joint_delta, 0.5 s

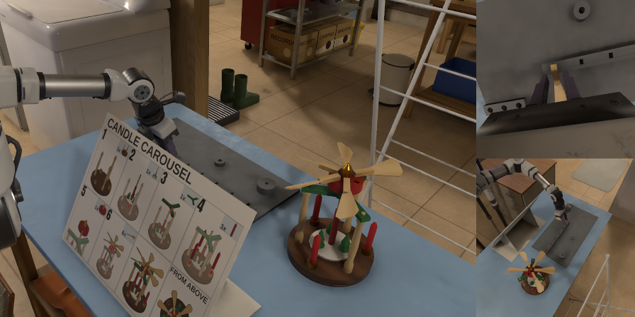R joints -83 91 101 96 96 59 -16, 749 311 69, 35 1 -94, 2 -100 0, 28. Torso joints 676. Base. Camera 199 -473 685, 60 57 -56, 71 -70 5

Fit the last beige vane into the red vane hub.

R502489512497516487497500
